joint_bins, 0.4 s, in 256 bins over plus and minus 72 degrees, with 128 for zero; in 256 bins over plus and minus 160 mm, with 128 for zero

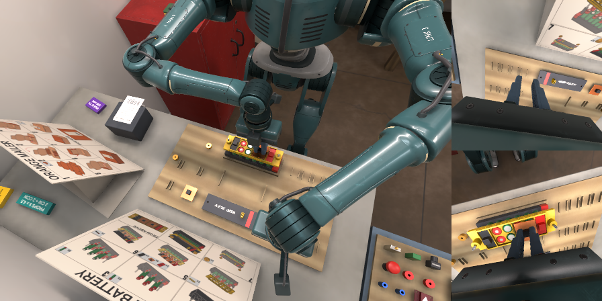R joints 82 18 -91 109 -104 84 -87, 380 19 102, 10 11 -99, 1 99 11, 13. L joints 101 15 -114 55 -69 79 35, 603 133 143, 0 0 -100, -1 -100 0, 22. Torso joints 398. Base. Camera 663 97 701, -37 -26 -89, -38 92 -11

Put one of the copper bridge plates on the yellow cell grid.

128 127 128 126 131 130 126 0 128 128 128 128 128 128 128 50 128 128 128 128
